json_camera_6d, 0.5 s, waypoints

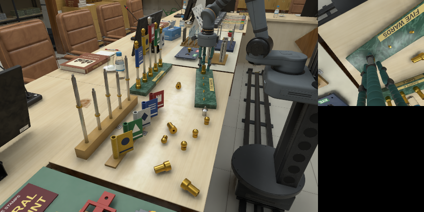R 263 -222 1298, 0 86 52, -3 52 -85, 36. Base. Camera 535, 0 -86 -52
{"arm": {"position": [0.263, -0.222, 1.298], "rotation": [0.999, 0.015, -0.031, -0.034, 0.518, -0.855], "gripper": 0.036}, "base": [0.000, 0.000, 0.000]}

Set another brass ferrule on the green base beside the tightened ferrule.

{"arm": {"position": [0.255, -0.248, 1.275], "rotation": [0.997, -0.042, 0.064, 0.076, 0.518, -0.852], "gripper": 0.042}, "base": [0.000, 0.000, 0.000]}
